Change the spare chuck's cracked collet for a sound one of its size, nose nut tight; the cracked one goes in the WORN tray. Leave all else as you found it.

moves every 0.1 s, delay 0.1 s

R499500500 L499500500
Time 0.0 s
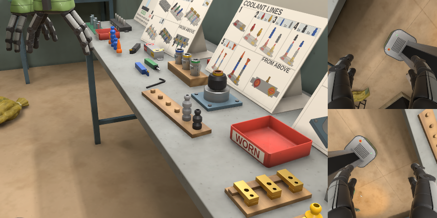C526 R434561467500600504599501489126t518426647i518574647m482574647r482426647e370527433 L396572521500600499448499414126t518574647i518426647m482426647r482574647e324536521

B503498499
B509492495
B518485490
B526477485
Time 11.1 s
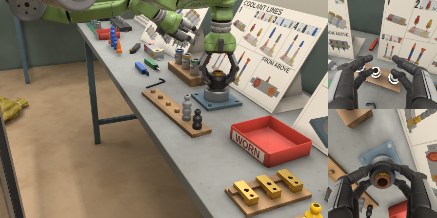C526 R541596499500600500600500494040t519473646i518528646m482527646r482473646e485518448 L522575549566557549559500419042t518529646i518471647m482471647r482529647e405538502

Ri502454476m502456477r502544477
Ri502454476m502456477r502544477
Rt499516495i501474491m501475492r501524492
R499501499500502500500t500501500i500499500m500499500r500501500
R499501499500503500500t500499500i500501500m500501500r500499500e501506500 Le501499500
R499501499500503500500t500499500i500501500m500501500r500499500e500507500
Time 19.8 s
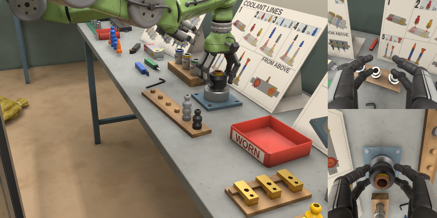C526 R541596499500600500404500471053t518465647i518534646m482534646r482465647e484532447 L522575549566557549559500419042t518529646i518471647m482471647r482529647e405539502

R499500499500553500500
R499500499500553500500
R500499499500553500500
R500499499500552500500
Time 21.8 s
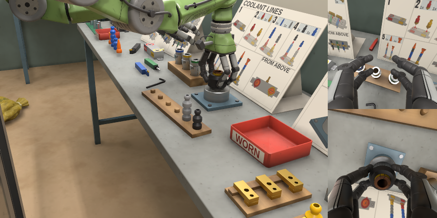C526 R541596499500600500432500573038t519473645i518527645m482528646r482473645e484535447 L522575549566557549559500419042t518529646i518471647m482471647r482529647e405539502

R499498499500447500500
R499498499501447500500
R499498498501447500500
R499498498500447499500
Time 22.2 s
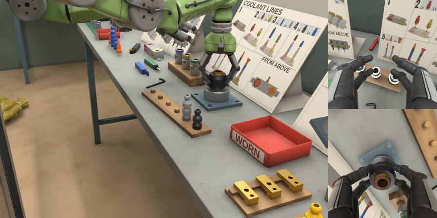C526 R541596499500600500401500511038t519473645i518527645m482528646r482473645e484533447 L522575549566557549559500419042t518529646i518471647m482471647r482529647e405539502

R499498499500447499500
R499498499500447500500
R499498498500447500500
R499498498500446500500
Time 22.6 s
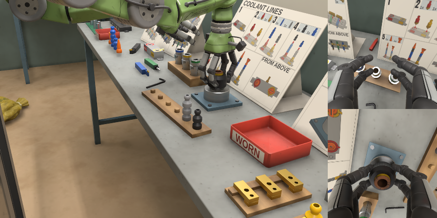C526 R541596499500600500430500429038t519473645i518527645m482528646r482473645e484531447 L522575549566557549559500419042t518529646i518471647m482471647r482529647e405539502

R499498498500447500500
R499498498500447500500
R499498498500447500500
R499498498500447500500
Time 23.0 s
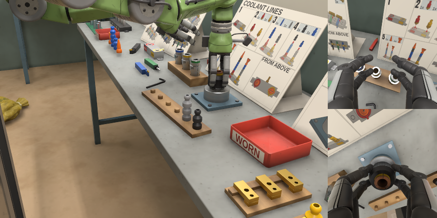C526 R541596499500600500504500400038t519473645i518527645m482527646r482473645e484529447 L522575549566557549559500419042t518529646i518471647m482471647r482529647e405539502

R499498498500447500500
R499498498500447500500
R499498498500447500500
R499498498500446500500
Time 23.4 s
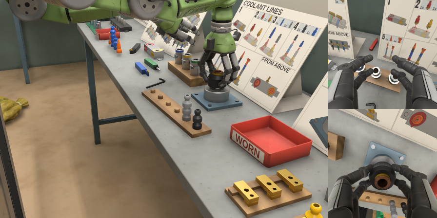C526 R541596499500600500575500434038t519473645i518527645m482528646r482473645e484527447 L522575549566557549559500419042t518529646i518471647m482471647r482529647e405539502

R499498498500450500500
R499498498500469500500
hold
hold
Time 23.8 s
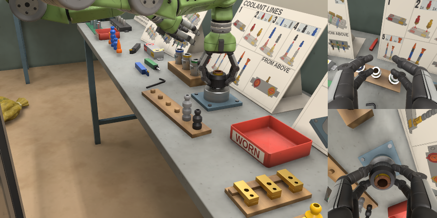C526 R541596499500600500600500495038t519473645i518527645m482528646r482473645e484525447 L522575549566557549559500419042t518529646i518471647m482471647r482529647e405539502

hold
Rt499516495i501475492m501475492r501524492
R499498498500503500500t501500500i500499500m500499500r500501500
R499498498500504500500t500499500i500501500m500501500r500499500
R499499498500503500500t500499500i500501500m500501500r500499500
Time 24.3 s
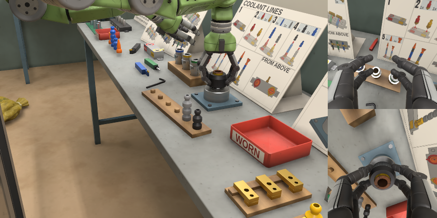C526 R541596499500600500600500495040t519472645i518528646m482528646r482472646e484525447 L522575549566557549559500419042t518529646i518471647m482471647r482529647e405539502

R499499498500503500500t499499500i500501500m500501500r500499500
R499499498500507500500t500498500i500501500m500502500r500498500
R499499499500524500500t500497500i500502500m500503500r500497500
R499499499500543500500
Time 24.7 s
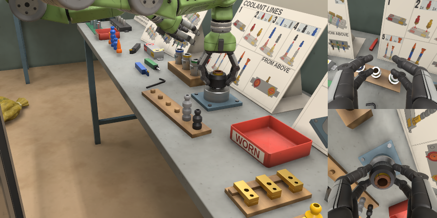C526 R541596499500600500599500488046t519470646i518531646m482531646r482470646e484525447 L522575549566557549559500419042t518529646i518471647m482471647r482529647e405539502

R499499499500552500500i500502500m500501500r500499500
R499500499500553500500m500501500r500499500
R500500499500553500500
R499499499500553500500t499499500m500501500r500498500
